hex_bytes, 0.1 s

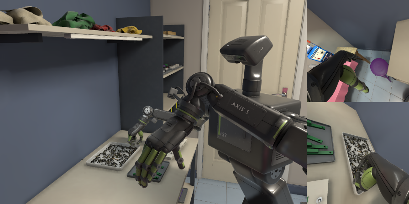R -115 606 1337, 0 100 -1, -86 0 -52, 4, tips 18 34 106, 18 61 108, 6 44 74, -10 40 66, -22 39 60. L 17 300 513, 0 100 0, 88 0 48, 96, tips 15 12 123, 21 -106 124, 4 -106 125, -13 -107 122, -28 -104 102. Base. Camera 662, 0 24 97, 100 1 0

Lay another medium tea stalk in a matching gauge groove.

7E892680F804808716F5B800800800800800800800800800800800800800800800800800800800800800000800800800800800800800800800800800800800800800800800800
